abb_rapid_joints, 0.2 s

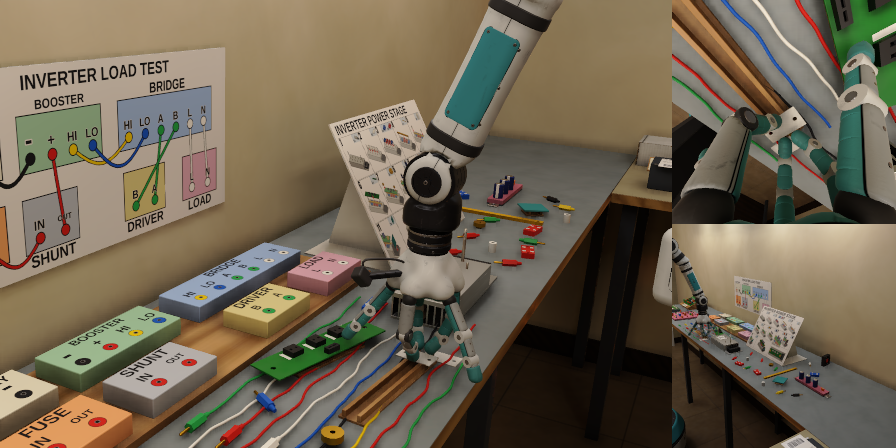R joints -20 43 115 -1 22 98, 493 160 29, 1 0 -100, 22 -97 1, 20, tips 0 -18 146, 100 -32 140, 9 15 145, -9 15 146, -99 -32 140. Torso joints 745. Base. Camera -124 954 523, 68 -67 -30, -69 -72 5
MoveAbsJ [-20.4,43.3,114.7,-0.8,21.6,98.1], vmax, fine, tool0;
g_MoveTo 19.8;
Set_thumb [0.0,-18.0,146.0];
Set_index [100.1,-32.3,139.9];
Set_middle [9.4,15.3,145.3];
Set_ring [-9.1,15.2,145.8];
Set_little [-98.6,-32.3,140.5];
Set_torso [744.5];
Set_base [0.0,0.0,0.0];

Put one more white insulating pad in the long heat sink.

MoveAbsJ [-19.7,41.2,115.5,-0.8,22.8,97.4], vmax, fine, tool0;
g_MoveTo 4.7;
Set_thumb [0.0,-10.4,142.6];
Set_index [99.9,-32.4,140.3];
Set_middle [7.8,9.9,142.9];
Set_ring [-7.1,8.9,142.9];
Set_little [-94.6,-30.3,143.5];
